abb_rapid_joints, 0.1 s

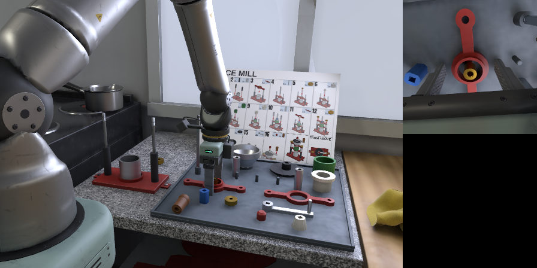R joints 19 46 2 108 -2 26 74, 509 -147 21, 0 1 -100, 100 0 0, 78. Torso joints 564. Camera -289 -352 414, 91 27 -30, 29 -96 1
MoveAbsJ [18.9,46.1,1.7,107.9,-2.0,26.1,73.9], vmax, fine, tool0;
g_MoveTo 77.6;
Set_torso [563.5];

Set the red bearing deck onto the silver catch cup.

g_MoveTo 37.6;
